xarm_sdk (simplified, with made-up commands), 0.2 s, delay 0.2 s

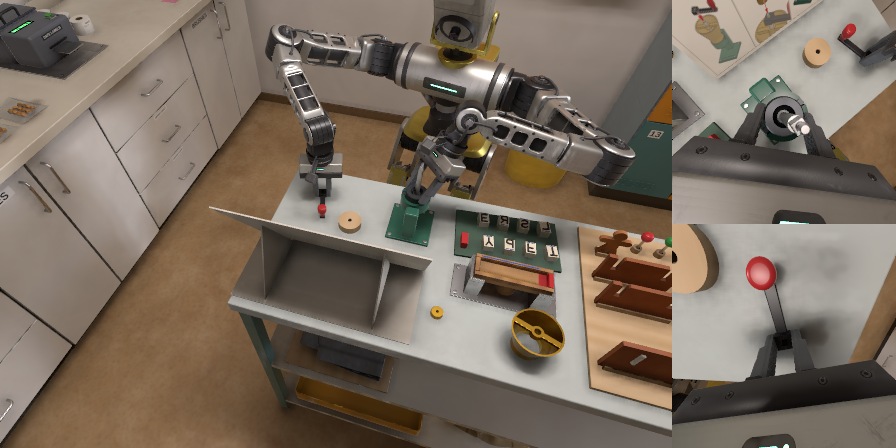R 446 -193 894, 0 0 -100, 49 -87 0, 22. L 419 64 999, 36 -29 -89, -62 -78 0, 51. Base. Camera 1098 236 1713, -54 -32 -78, -49 87 -2
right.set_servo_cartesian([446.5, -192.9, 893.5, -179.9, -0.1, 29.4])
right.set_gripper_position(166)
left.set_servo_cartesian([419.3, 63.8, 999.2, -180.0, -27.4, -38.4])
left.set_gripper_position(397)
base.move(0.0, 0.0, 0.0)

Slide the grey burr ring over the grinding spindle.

right.set_servo_cartesian([446.7, -192.9, 893.5, -179.8, -0.3, 29.3])
right.set_gripper_position(0)
left.set_servo_cartesian([419.2, 64.0, 999.2, -180.0, -27.6, -38.4])
left.set_gripper_position(513)
base.move(-0.2, 0.0, 0.0)
